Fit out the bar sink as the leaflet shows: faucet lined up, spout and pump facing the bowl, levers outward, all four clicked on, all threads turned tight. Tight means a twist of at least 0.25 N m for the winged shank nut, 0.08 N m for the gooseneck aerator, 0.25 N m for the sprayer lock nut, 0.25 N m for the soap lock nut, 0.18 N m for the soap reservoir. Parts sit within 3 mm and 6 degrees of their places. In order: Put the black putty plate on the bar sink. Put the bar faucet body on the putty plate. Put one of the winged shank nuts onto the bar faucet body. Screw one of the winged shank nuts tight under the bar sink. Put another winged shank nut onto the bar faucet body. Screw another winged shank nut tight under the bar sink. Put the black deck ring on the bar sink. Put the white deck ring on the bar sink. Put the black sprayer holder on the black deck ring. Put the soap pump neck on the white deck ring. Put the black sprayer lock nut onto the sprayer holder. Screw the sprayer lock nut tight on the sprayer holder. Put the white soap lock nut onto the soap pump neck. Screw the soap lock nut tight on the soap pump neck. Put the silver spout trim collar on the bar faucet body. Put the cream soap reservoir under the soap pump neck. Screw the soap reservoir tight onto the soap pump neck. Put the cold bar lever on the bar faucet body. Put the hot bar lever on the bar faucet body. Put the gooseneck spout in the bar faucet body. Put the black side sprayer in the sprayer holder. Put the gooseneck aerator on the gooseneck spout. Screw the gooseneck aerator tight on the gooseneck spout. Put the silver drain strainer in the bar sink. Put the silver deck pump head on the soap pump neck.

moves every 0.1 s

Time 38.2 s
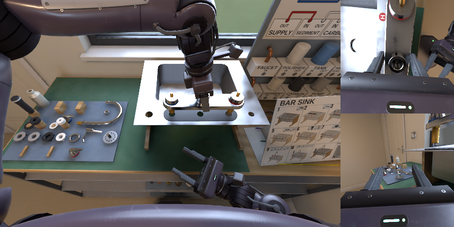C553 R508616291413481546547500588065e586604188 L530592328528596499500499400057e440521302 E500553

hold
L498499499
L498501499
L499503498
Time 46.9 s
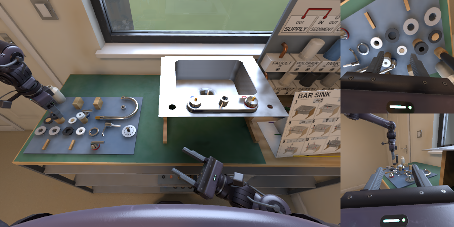C553 R508616291413481546547500588065e590604189 L376632346501600500413501550059e388540277 E500553

B484542498
B487532499
B492519499
hold
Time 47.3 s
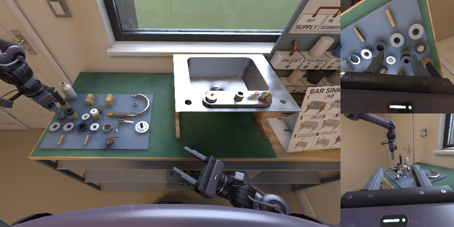C553 R509616291413481547547500588065e589604189 L377632347501600500413501550059e387540277 E500553

hold
hold
hold
hold
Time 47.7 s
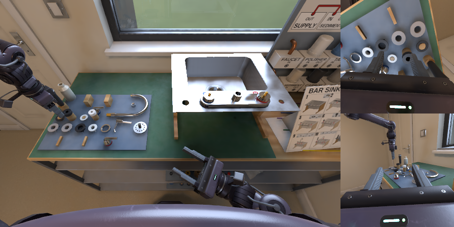C553 R508616291413481546547500588065e586604188 L376632346500600500413500550059e384540276 E500553

L498500497
hold
hold
hold
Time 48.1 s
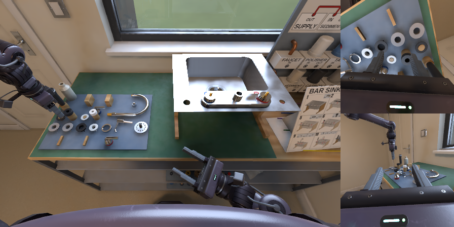C553 R508616291413481546547500588065e587604188 L376632347501600500413501550059e385540276 E500553

hold
L499508497
L498518495
L497526493e498516501
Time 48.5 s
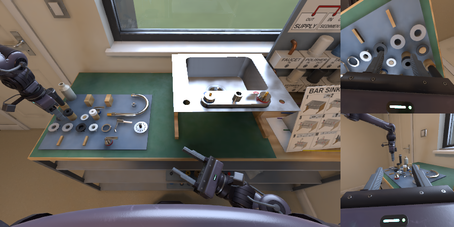C553 R508616291413481546547500588065e587604188 L375638346501600500413501550059e384542276 E500553

L498528494500499501500e497520500
L498522495e498515500
L500513498e499509501
L501505499501500500500
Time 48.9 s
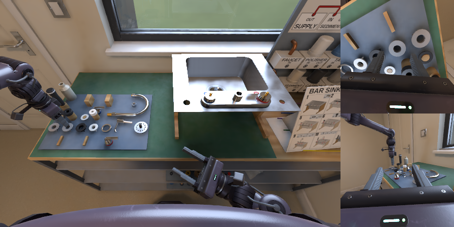C553 R508617291413481546547500588065e587604188 L375647344500600500413500549059e383548276 E500553

hold
hold
L501499499
L501500499
L501502499
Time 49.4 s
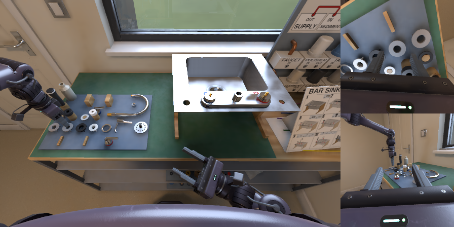C553 R508617291413481546547500588065e587604188 L375647344500600500413500549059e383549276 E500553

L501505499
L501510499
L501514499
L501515500
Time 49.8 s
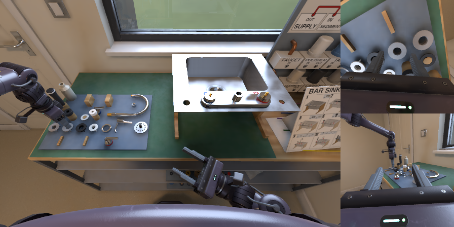C553 R508617291413481546547500588065e587604188 L375652344500600500413500549059e384551277 E500553

L501515499
L501514499
L501511499
L501506499
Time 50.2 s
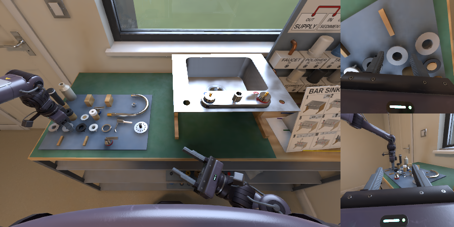C553 R508617291413481546547500588065e587604188 L375659344500600500413500549059e385554279 E500553

L501503499
hold
hold
L501498499500500500460
L501499499500500500460
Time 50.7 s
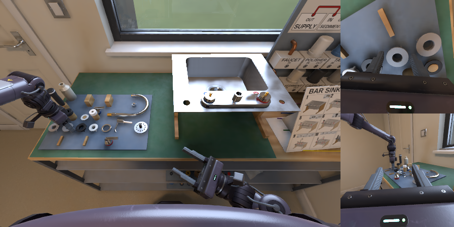C553 R508617291413481546547500588065e587604188 L375660344500600500413500549059e385554279 E500553

L501499499500500500460
hold
L501498499500500500460
L501499499500500500490
L501499499500500500490
L501499499500500500490
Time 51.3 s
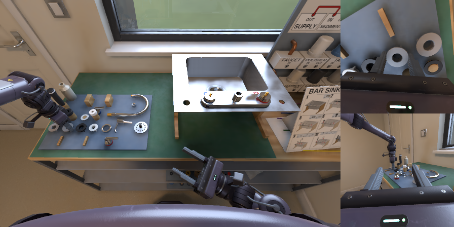C553 R508617291413481546547500588065e587604188 L375660344500600500413500549046e385554279 E500553

hold
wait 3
R498500510500504500500 L501493499
R495500521500508500500 L502487498
R494501524501509500500 L508483497500501500500
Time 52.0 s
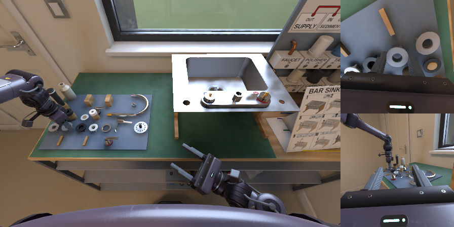C553 R507617295416481551552500585065e583606189 L375657344500600500413500549046e385553278 E500553

R495501522501509500500 L515481495
R498500513 L527480491
L537481488500501500500
L544483486
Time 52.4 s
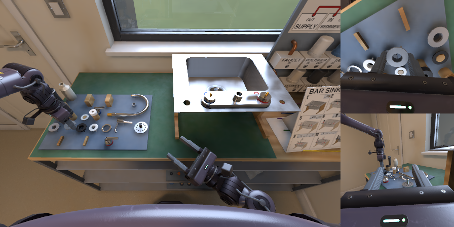C553 R505617302421481558559500581065e579610190 L386649341500600500414500550046e382550273 E500553

R501500498500501500500 L548485485500501500500
L548487484e500494499
R501499499 L548486485500501500500
L549486484499502500500
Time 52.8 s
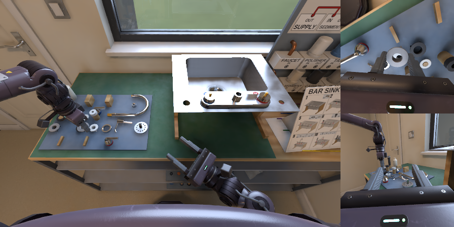C553 R505618302421481558560500580065e579609190 L407644335500600500414499551046e381548271 E500553

L549486484499502499500
L549486485
L549486485500501500500e510492514
L548486484500502500500e515486518
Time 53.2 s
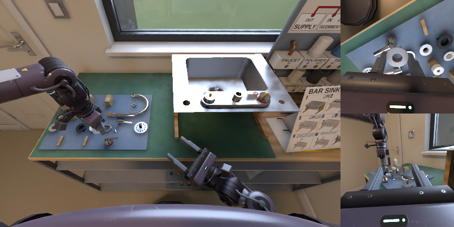C553 R505617302421481558559500580065e578610190 L426638329500600500415500553046e383545276 E500553

L548486484e518484520
L549486485500501500500e520484522
L549486485500502499500e525483523
L549486485e526483522
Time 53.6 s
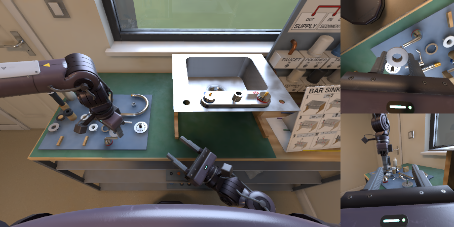C553 R505617302421481558560500580065e578609190 L450631322500600500417500556046e392537285 E500553

L548486484499501500500e529486523
L548486484500502500500e534481522
L549486485e536481520
L549486484500501499500e537486518
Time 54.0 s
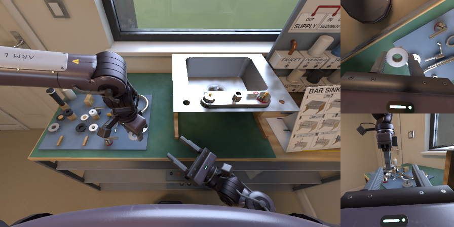C553 R505617302421481558560500580065e578609190 L471625315500600500418500557046e406529294 E500553

R500500499 L547486484499501500500e537493518
L545487486500502500500e537495516
L541489487e536488510
L531491489500501499500e530483503
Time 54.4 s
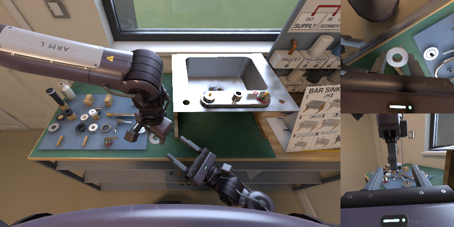C553 R505617302421481558560500580065e578609190 L491620309500600500419500559046e423525301 E500553

L521493492e520488501
L510496496
hold
hold
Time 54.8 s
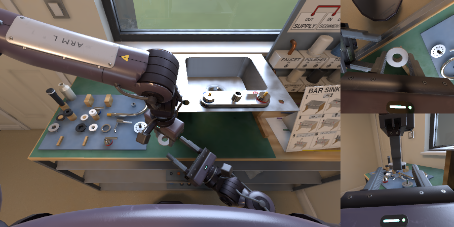C553 R505617302421481558560500580065e578609190 L497618308500600500420500559046e428522301 E500553

L499500499
hold
hold
L499499499
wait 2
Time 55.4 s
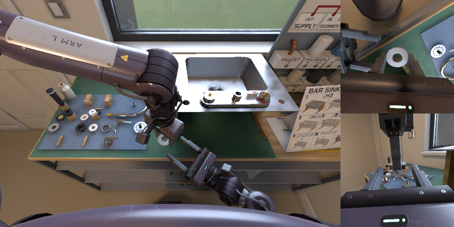C553 R505617302421481558560500580065e578609190 L497618308500600500420500559046e428522301 E500553

hold
R496499501
R493499504
R489499508 L499500499
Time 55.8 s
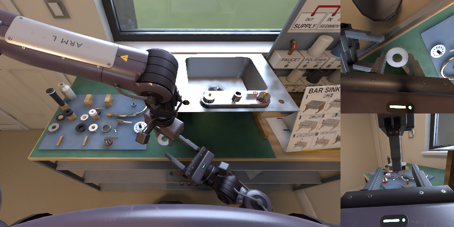C553 R503617303421481558560500580065e577610191 L497618308500600500420500559046e428522301 E500553

R485499510
R484500510
R485499509500499500500
R488499507
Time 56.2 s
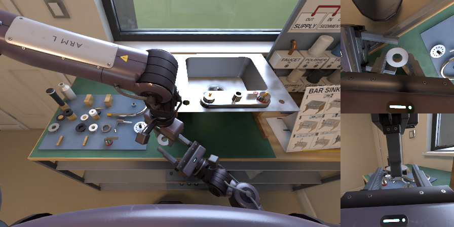C553 R496617308421481558559500581065e574615196 L497618308500600500420500559046e428522301 E500553

R492499505
R496499502
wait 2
R500500499500500500460
R500500499500500500460
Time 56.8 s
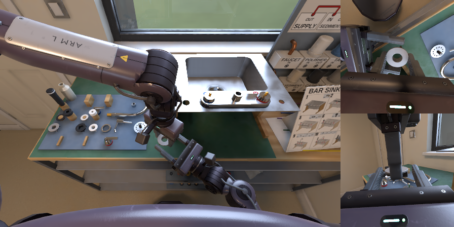C553 R495617309421481558559500581065e572616198 L497618307500600500420500559046e428522301 E500553

R500499499500500500460
R499499499500500500460
R500500499500500500460
R499500499500500500490 L500499498500500500490
R499499499500500500490 L500499499500500500490
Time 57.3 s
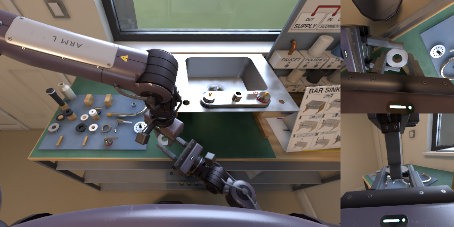C553 R495617309421481558559500581045e572616198 L497618308500600500419500559045e428522301 E500553

R500499499500500500490 L500499499500500500490
hold
hold
R499500499
hold
hold
L500499499500500500518
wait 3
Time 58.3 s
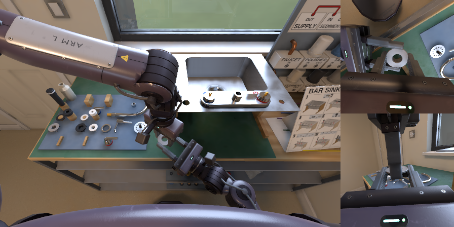C553 R495617309421481558559500581045e572616198 L497618308500600500419500559046e428522301 E500553

hold
hold
L500499499
L500493499
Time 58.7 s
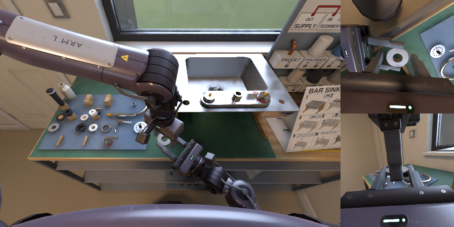C553 R494617309421481558559500581045e572616198 L497618308500600500419500559063e428522301 E500553

L499487498
R500499499 L499480498
L499476499
L500478499e498484490
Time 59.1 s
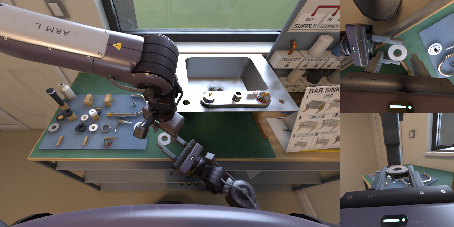C553 R495617309421481558559500581045e572616198 L497610307500600500419500559063e427518299 E500553

L500484499e501481489
L500491499e502488493
hold
hold
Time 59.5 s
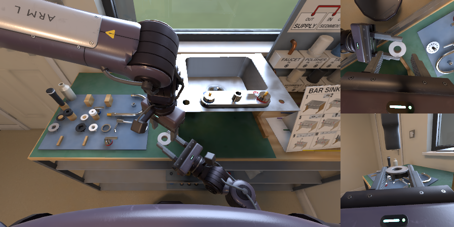C553 R494617309421481558559500581045e572616198 L497605308500600500419500559063e427512296 E500553

hold
hold
R505499494500503500500 L502498500499497500515
R511499488500507500500 L505496502498494501500
